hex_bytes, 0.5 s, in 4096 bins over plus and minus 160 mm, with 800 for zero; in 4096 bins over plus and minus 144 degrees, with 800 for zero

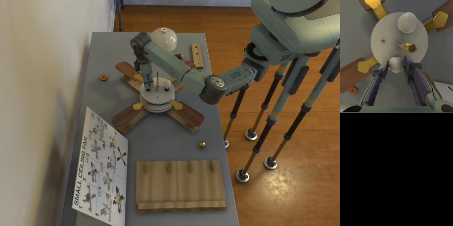R -51 1105 1031, 11 99 0, 28 -3 -96, 37. Base. Camera 2042, 4 79 61, 100 -5 0

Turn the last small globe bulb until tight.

8017F58028027FD8E4B91800800800
